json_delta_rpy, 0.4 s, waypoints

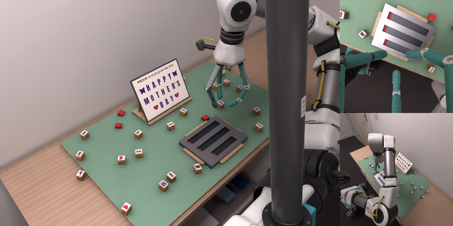R 409 -230 221, 0 0 -100, -11 -99 0, 39, tips 0 -26 199, 22 13 200, -22 13 200. Base. Camera 11 351 780, 55 -51 -66, -68 -73 0

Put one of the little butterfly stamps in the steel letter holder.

{"arm": {"position": {"x": -21.3, "y": 99.5, "z": -130.8}, "rotation": {"roll": -0.2, "pitch": 0.5, "yaw": -16.4}, "thumb": {"thumb_x": 0.0, "thumb_y": 0.0, "thumb_z": 0.2}, "index": {"index_x": 0.2, "index_y": 0.2, "index_z": 0.1}, "middle": {"middle_x": -0.2, "middle_y": 0.2, "middle_z": 0.1}}, "base": {"forward": 0.0, "left": 0.2, "turn_left": 0.0}}
